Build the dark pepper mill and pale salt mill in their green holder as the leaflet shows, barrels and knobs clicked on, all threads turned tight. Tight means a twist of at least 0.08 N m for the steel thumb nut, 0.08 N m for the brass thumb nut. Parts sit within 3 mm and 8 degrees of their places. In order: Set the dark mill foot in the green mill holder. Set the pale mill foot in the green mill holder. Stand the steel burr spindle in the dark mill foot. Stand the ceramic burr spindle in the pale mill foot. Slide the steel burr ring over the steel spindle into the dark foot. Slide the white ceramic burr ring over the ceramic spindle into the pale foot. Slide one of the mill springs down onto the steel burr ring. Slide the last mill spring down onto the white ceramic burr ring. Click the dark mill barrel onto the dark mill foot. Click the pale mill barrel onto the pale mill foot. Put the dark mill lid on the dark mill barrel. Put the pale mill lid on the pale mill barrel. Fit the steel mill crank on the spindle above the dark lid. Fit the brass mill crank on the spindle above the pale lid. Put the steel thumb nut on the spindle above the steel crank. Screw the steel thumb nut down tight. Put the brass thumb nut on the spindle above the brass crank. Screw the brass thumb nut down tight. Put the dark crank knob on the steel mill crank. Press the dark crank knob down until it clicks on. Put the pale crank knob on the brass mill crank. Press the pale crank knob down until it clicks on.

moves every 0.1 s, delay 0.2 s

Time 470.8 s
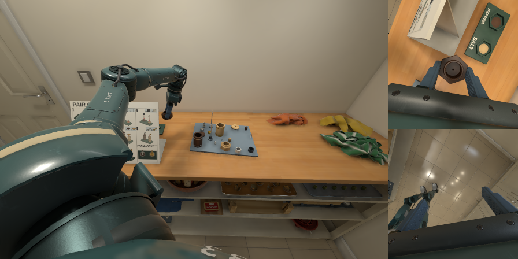C537 R657552188500600500568500427110e588493219 L463599409467594492478500597049e445539348 E547537

L495494494500484500500
L497504495500489500500
L498512497500495500500
L499510499500498500500
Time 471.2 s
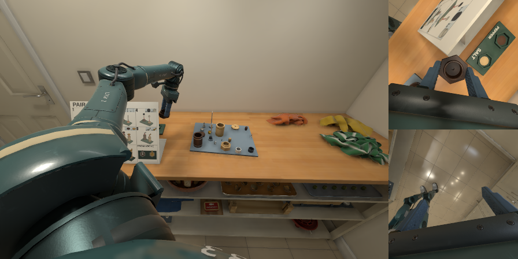C537 R657552188500600500568500427110e588493219 L461596406470594484455501589049e444538348 E547537

L500504500
hold
L500500500
hold
B500503500
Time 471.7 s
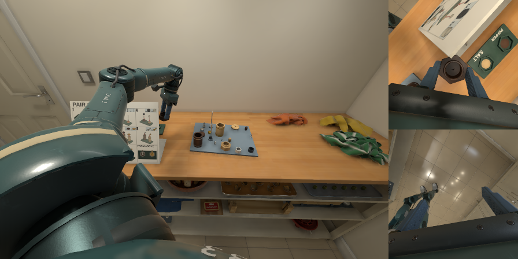C537 R657552188500600500568500427110e588493219 L460599406470594483452501588049e444539348 E547537

B501508500
B501513500
B502518500
B502523500
B502527500
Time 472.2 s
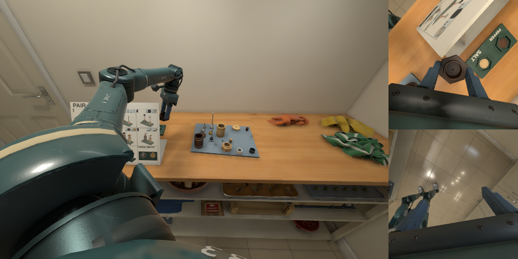C537 R656552188500600500568500427110e588493220 L460599406470594483452500588049e444539348 E547537

B502530500
B503533500
B503535500
B503537500
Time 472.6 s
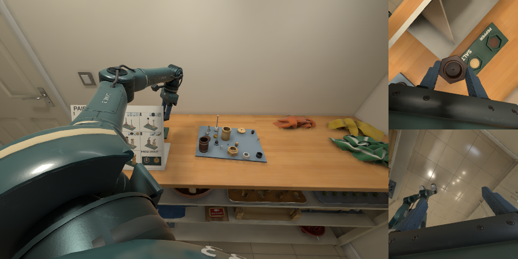C537 R657552188500600500568500427110e588493219 L460599406470594483452501588049e444539348 E547537

B503538500
B504538500
B504536500
B503535500
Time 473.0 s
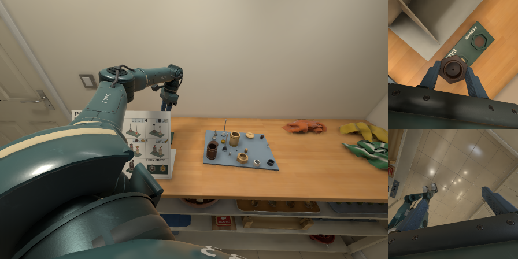C537 R657552188500600500568500427110e587493221 L460599406470594483452501588049e443539349 E547537

B502532500
B502530500
B502526500
B502522499
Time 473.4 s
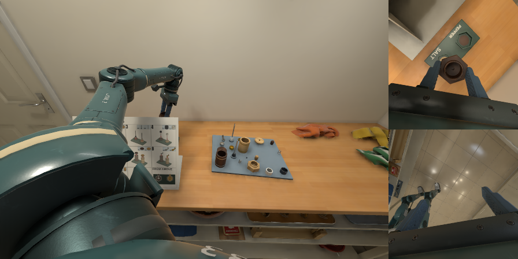C537 R657552188500600500568500427110e588493219 L460599406470594483452501588049e444539347 E547537

B502516499
B501511500
B501506501
hold
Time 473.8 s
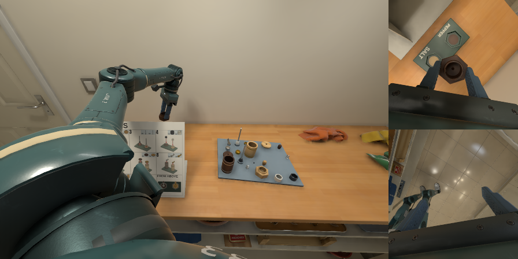C537 R657552188500600500568500427110e589493219 L460599406471594483452501588049e444539347 E547537

hold
hold
hold
hold
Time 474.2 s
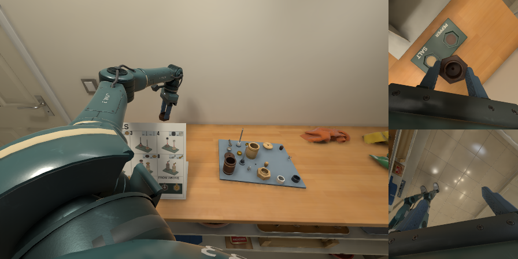C537 R657552188500600500568500427110e588493219 L460599406470594483452501588049e444539348 E547537

L496506496
L491512490
L483522483
L478529478
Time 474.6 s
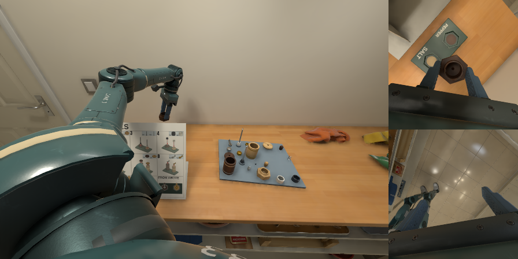C537 R657552188500600500568500427110e588493219 L459601405470594483452500588049e440540347 E547537

L475533475
L476532475
L481525481
L488517487
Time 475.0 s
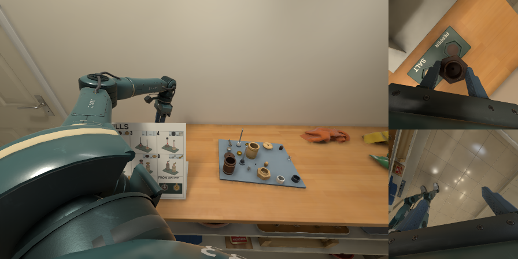C537 R657552188500600500568500427110e589493219 L451611397470594484452500588049e430543343 E547537

L494508494
hold
hold
hold
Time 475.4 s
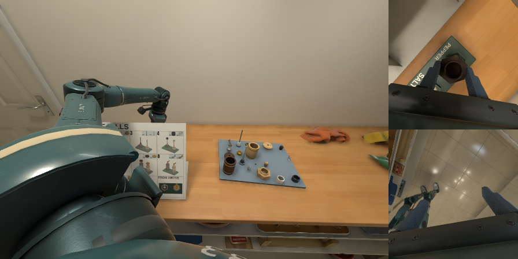C537 R657552188500600500568500427110e588493219 L445619391470594483452500588049e423545339 E547537

hold
L498508501
L496516502
L495520503
L496520502
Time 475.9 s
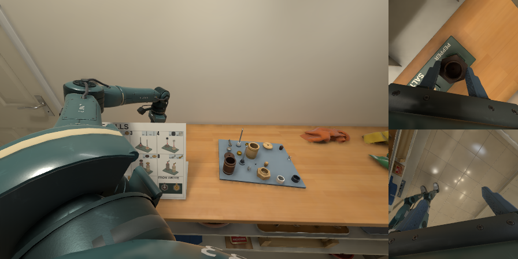C537 R657552188500600500568500427110e588493219 L445620391470594483452500588049e423545340 E547537

L496518502
L497515502
L498513501
L499511500
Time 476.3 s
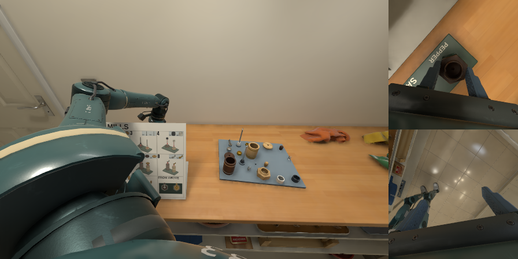C537 R657552188500600500568500427110e588493219 L443629392470594483452500588049e426547341 E547537

L500510500
L500509500
L500506500
L500502500
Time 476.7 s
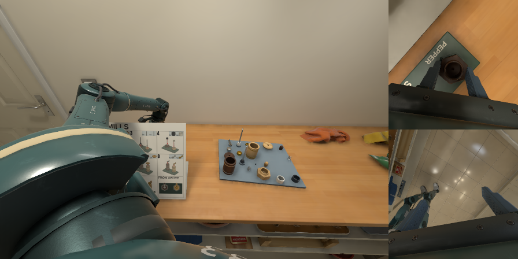C537 R657552188500600500568500427110e588493219 L443634392470594483452500588049e429549342 E547537

hold
hold
L500501500500500500517
hold
hold
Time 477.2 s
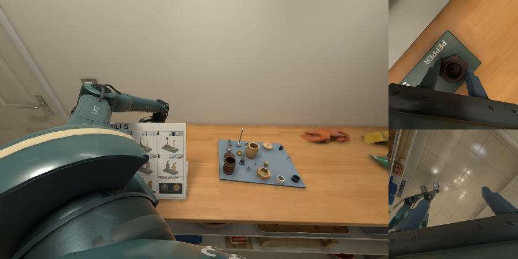C537 R657552188500600500568500427110e588493219 L443635392470594483452500588049e429549342 E547537

hold
L500495500
L500488500
L504477499500501500500
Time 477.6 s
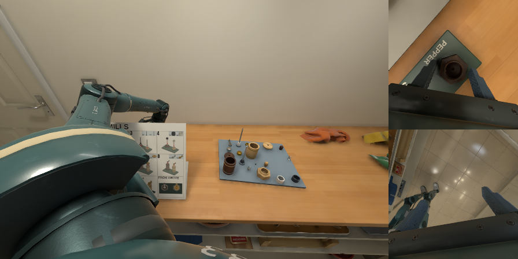C537 R657552188500600500568500427110e588493219 L443636392470594483452500588066e429549342 E547537

L510466497500502500500
L521463493500506499500
L534469488500510499500
L544479485500513499500e504492502
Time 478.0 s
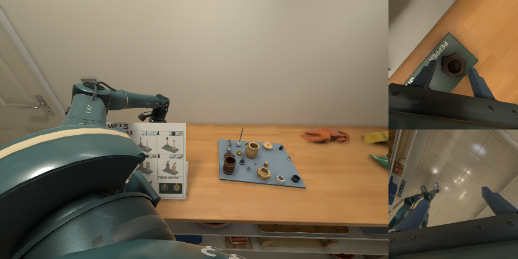C537 R657552188500600500568500427110e589493219 L445626392470594484453500589066e425547341 E547537

Re501498501 L549486484501514498500e511492506
L550490483500514498500
L551491482500515498500
L551490482500515498500
